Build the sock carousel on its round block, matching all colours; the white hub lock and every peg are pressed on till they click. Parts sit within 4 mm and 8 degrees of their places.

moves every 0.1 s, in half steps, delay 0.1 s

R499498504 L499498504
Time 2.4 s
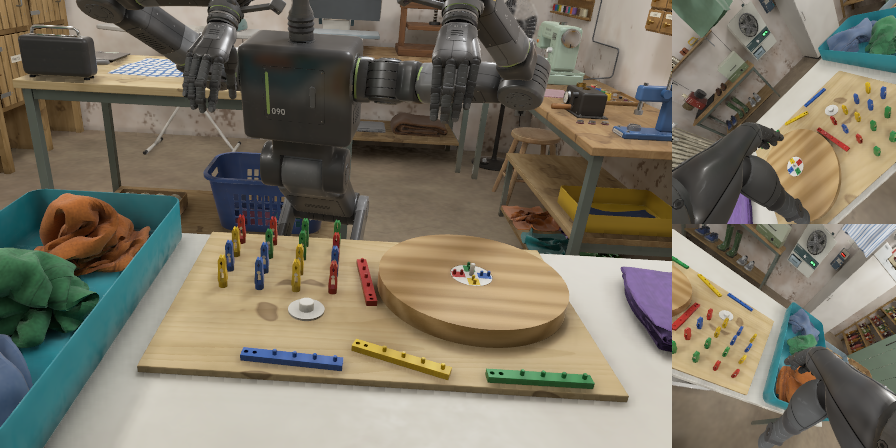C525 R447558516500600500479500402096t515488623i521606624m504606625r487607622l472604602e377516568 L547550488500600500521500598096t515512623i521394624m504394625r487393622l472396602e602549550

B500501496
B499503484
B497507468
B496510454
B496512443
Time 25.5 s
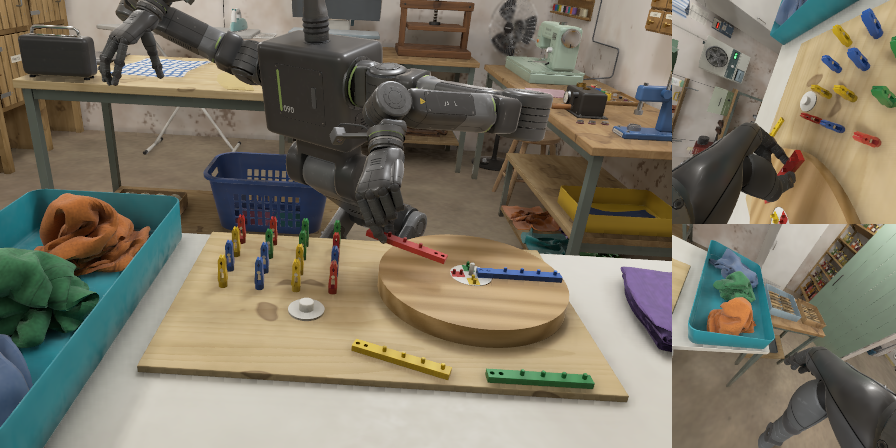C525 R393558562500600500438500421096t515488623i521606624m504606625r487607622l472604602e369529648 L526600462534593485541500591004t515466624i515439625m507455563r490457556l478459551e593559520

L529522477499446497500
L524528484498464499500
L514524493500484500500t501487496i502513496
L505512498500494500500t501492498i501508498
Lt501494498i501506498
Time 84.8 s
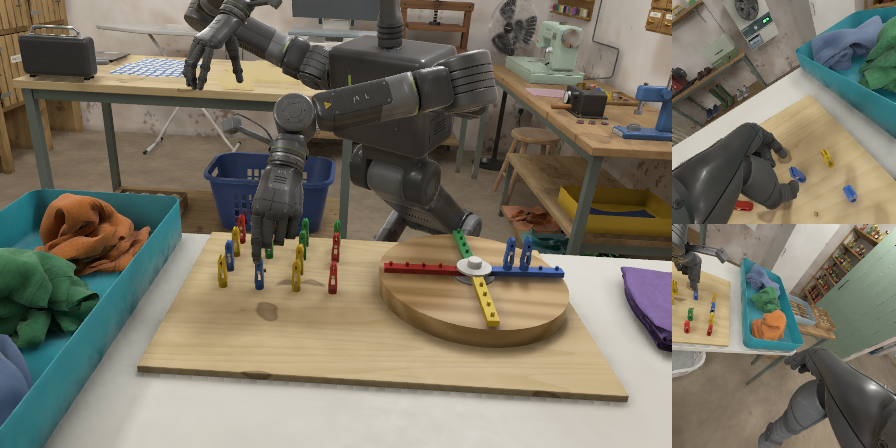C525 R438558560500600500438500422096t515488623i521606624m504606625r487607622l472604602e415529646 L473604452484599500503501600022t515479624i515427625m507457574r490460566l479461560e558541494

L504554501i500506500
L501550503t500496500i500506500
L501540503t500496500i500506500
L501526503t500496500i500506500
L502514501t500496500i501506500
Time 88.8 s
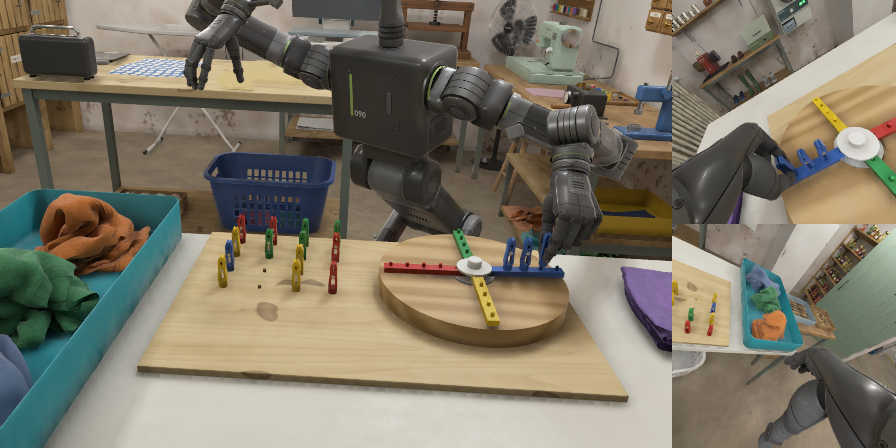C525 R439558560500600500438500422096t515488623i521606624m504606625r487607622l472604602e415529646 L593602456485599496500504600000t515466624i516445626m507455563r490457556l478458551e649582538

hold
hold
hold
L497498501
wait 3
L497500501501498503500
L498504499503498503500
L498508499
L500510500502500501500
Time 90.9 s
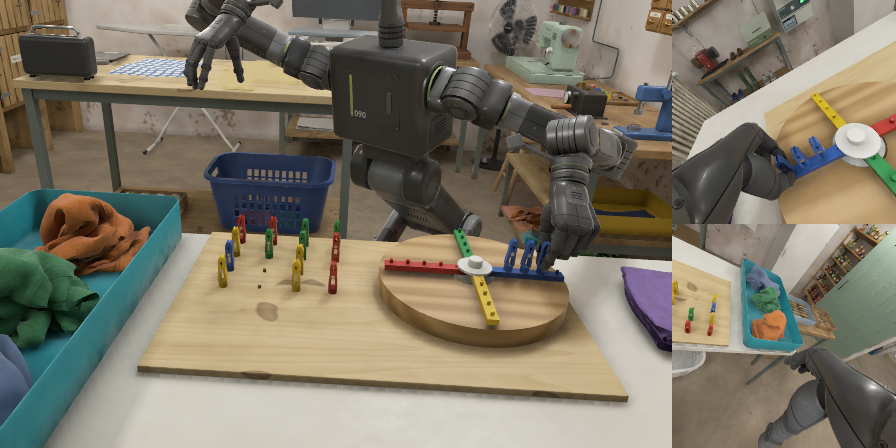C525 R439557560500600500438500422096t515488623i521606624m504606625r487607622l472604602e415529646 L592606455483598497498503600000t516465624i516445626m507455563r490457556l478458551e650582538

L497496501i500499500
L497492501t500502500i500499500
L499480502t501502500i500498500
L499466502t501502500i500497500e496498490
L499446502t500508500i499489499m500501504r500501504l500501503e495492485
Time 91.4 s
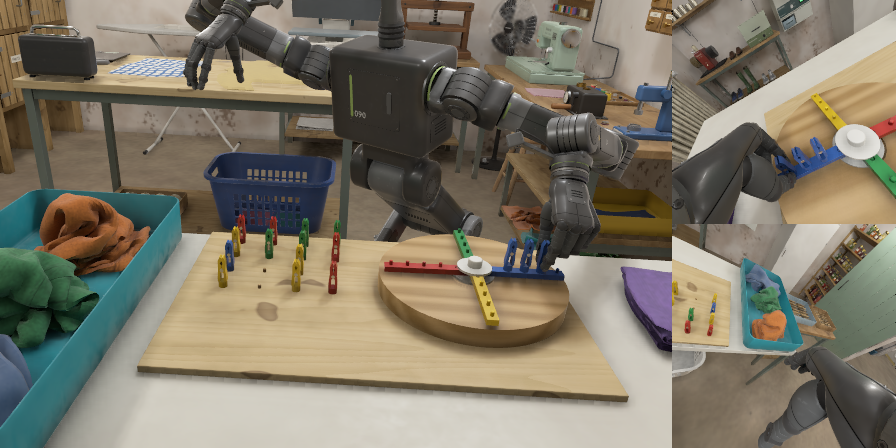C525 R439557560500600500438500422096t515488623i521606624m504606625r487607622l472604602e415529646 L592604455483599498499502600004t516468624i516443626m507455563r490457556l478458551e650582537

L492434503t499512500i499485499e494484478
L464438505t499509500i499487500m500501508r500502507l501502506e492468467
L429456506l500501503e486456454
L396480507m499500506r500499503l500500503e478442442
L377498511m499500504r500500502l500500502
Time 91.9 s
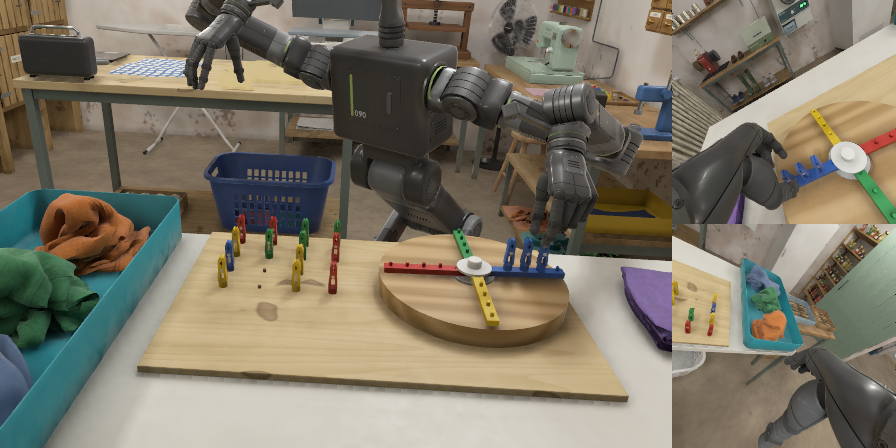C525 R439557560500600500438500422096t515488623i521606624m504606625r487607622l472604602e415529646 L586593456483598497499502600021t515479624i515428625m507457570r490459562l478460556e648576531

L368508511r500500502
L366508511500502500500r500501503
L366510513r500500501l501500501
L367510513502502501500r500501501
L367508513502502501500
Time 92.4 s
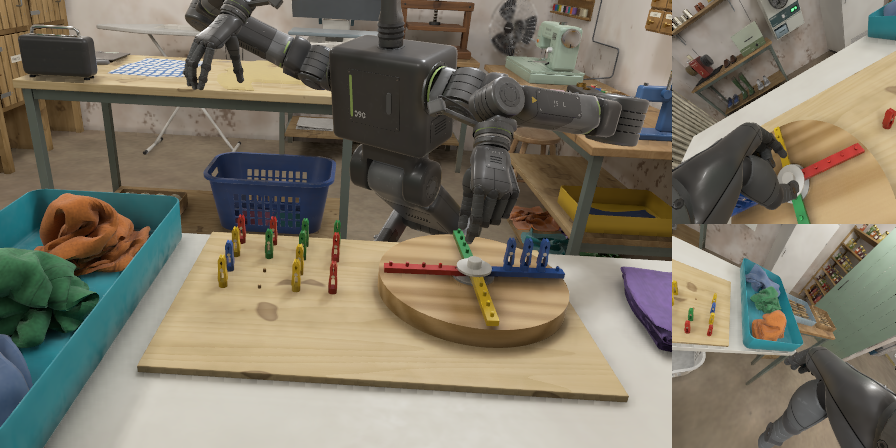C525 R439557560500600500438500422096t515488623i521606624m504606625r487607622l472604602e415529646 L552594459484599498499502600022t515479624i515427626m506457574r490459566l478460558e632552510

L366508511l500501501
L366508513500502500500
L367508513e376448450
L370508512500502500500e374458460
L368506511e370466469
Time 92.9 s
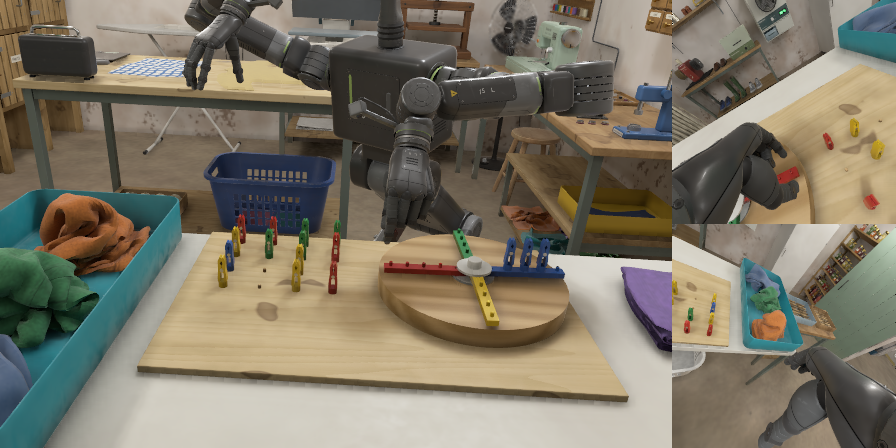C525 R438558560500600500438500422096t515488623i521606624m504606625r487607622l472604602e415529646 L522597461484599499501501600022t515479624i515427626m506457574r490460566l478461559e608540498

L367508513499502502500e367482477
L367508513500502500500e370488486
L370508512500502500500e369498494
L371506510e371502504
L377508511499502502500e379510511
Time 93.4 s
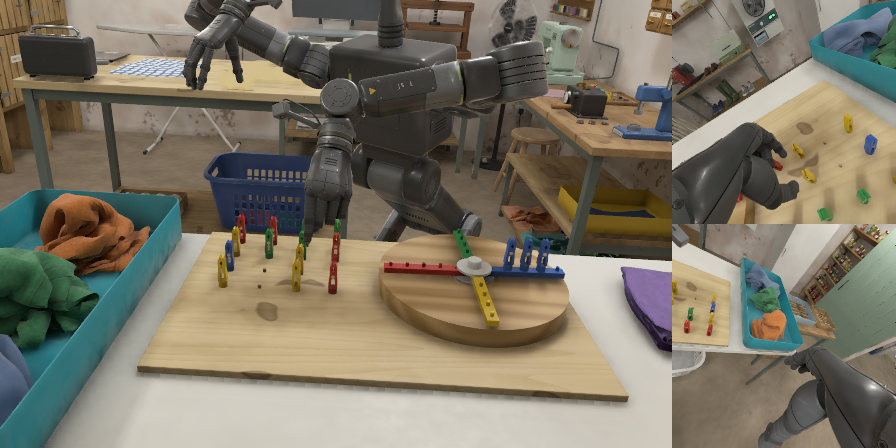C525 R438558560500600500438500422096t515488623i521606624m504606625r487607622l472604602e415528646 L490599464485599500502500600022t515479624i515427626m506457574r490460566l478461559e576535493

L386508510
L404504509499502502500
L423506508
L444508505
L462512504
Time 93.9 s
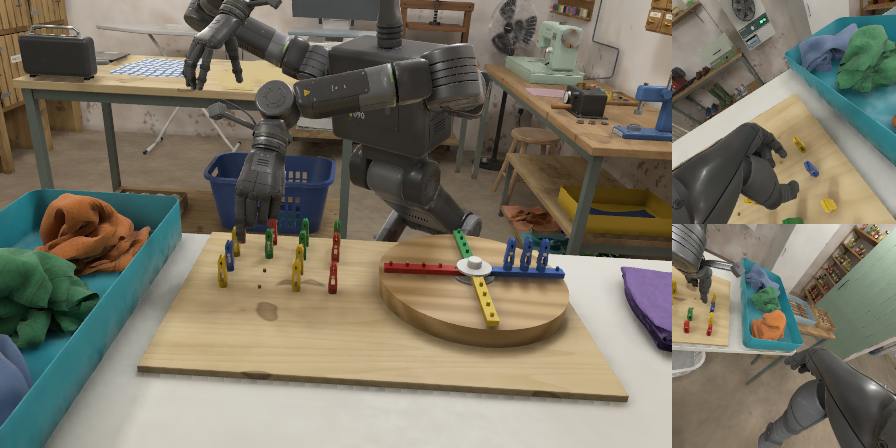C525 R438558560500600500438500422096t515488623i521606624m504606625r487607622l472604602e415529646 L463602466485599501504500600022t515479624i515427626m506457574r490460566l478461559e550539497

L482508501
hold
hold
hold
hold
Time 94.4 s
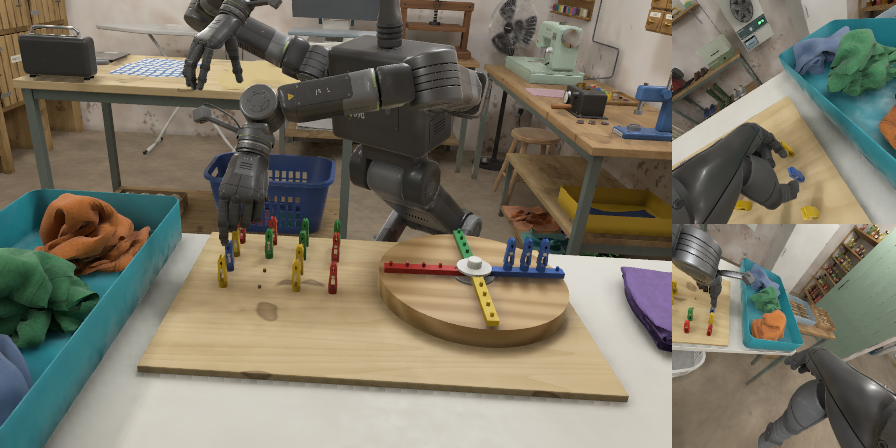C525 R438558560500600500438500422096t515488623i521606624m504606625r487607622l472604602e415529646 L458604467484599500504500600022t515479624i515427626m506457574r490460566l478461559e545541499

hold
L504498500
L507498499
hold
hold
L502498501
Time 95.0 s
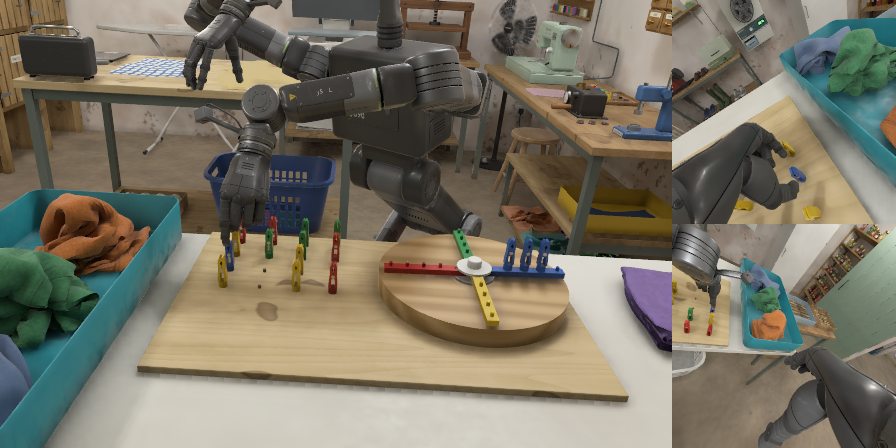C525 R438558560500600500438500422096t515488623i521606624m504606625r487607622l472604602e415529646 L458604467484599500504500600022t515479624i515427626m506457574r490460566l478461559e545541499

hold
L502508501t500495500i500506500
L502528501e493508501
L504544501t500495500i500506500
L502552501t500496500i500506500
L501548503t500496500i500506500
L502534501t500496500i500506500
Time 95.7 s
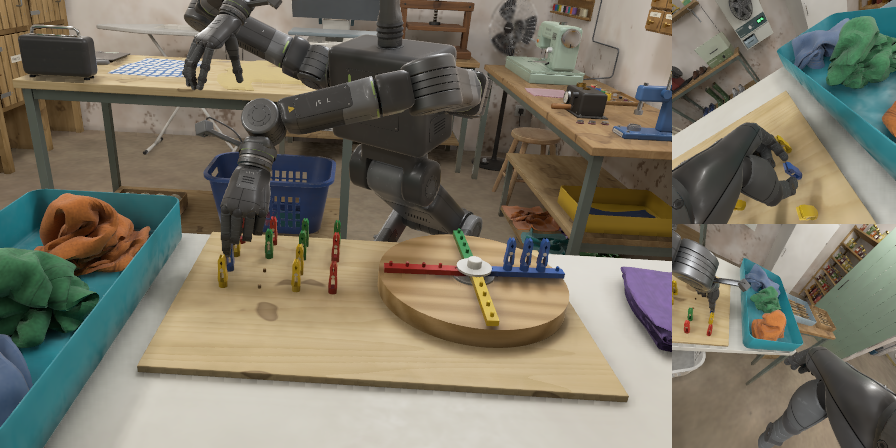C525 R438558560500600500438500422096t515488623i521606624m504606625r487607622l472604602e415529646 L458613467484599500504500600012t515473624i515434626m506457574r490460566l478461559e544545498

L504520501t500496500i500507500
L504510501t500496500i501507500
Lt500496500i501507500
Lt500496500i501507499
Lt500495500i500502499
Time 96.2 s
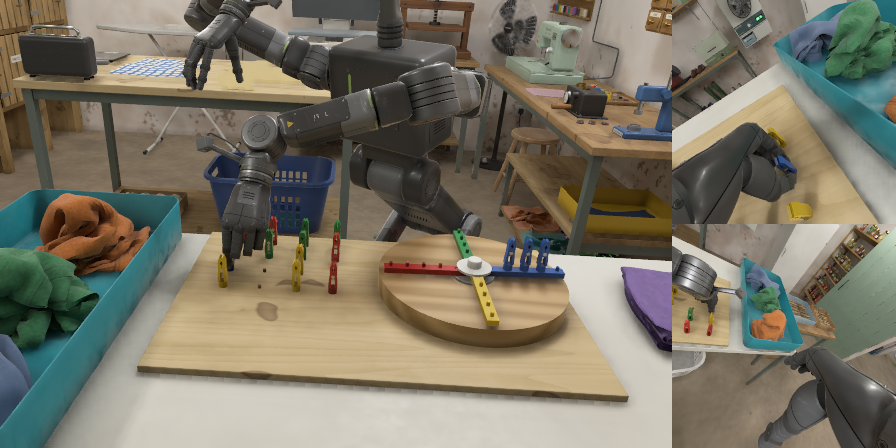C525 R438558560500600500438500422096t515488623i521606624m504606625r487607622l472604602e415529646 L458617467484599500503500600003t515468624i516442626m506457574r490460566l478461559e544547498

Lt500497500
L501492503t500496499i501508498
L502478501t500492497i502514496m501500497r500500497l501499498
L509458499t501488496i503518494
L522442498i503516494m500500497r500500497l501499497
